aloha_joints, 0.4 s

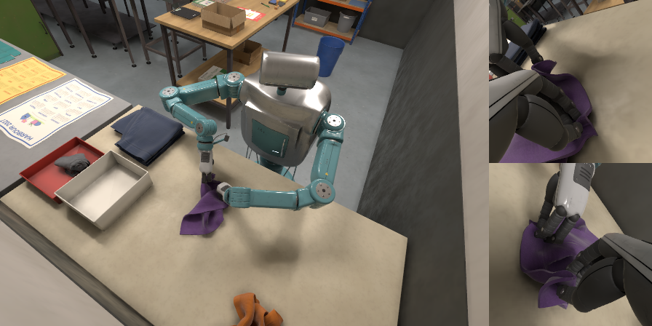R joints 93 46 -77 127 57 -73 51, 503 -106 848, 0 0 -100, 86 51 0, 3, tips 17 40 122, 21 58 124, 4 59 124. L joints 93 20 -77 78 107 -74 -57, 535 11 816, 0 -1 -100, 34 94 -1, 2, tips 15 -41 121, 21 -59 124, 4 -58 123. Torso joints 156. Base. Camera 923 282 1684, -55 -29 -79, -54 84 7
[1.618, 0.354, -1.344, 1.359, 1.868, -1.287, -0.998, 0.02, 0.015, -0.041, 0.121, 0.021, -0.059, 0.124, 0.004, -0.058, 0.123, 1.625, 0.810, -1.352, 2.221, 0.988, -1.278, 0.892, 0.03, 0.017, 0.040, 0.122, 0.021, 0.058, 0.124, 0.004, 0.059, 0.124, 0.156, 0.000, 0.000, 0.000]

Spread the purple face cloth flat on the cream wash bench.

[1.614, 0.344, -1.348, 1.358, 1.861, -1.281, -0.992, 0.00, 0.017, -0.051, 0.118, 0.020, -0.049, 0.121, 0.004, -0.056, 0.123, 1.626, 0.811, -1.352, 2.220, 0.989, -1.278, 0.891, 0.00, 0.018, 0.053, 0.117, 0.020, 0.049, 0.121, 0.004, 0.055, 0.122, 0.156, 0.000, 0.000, 0.000]
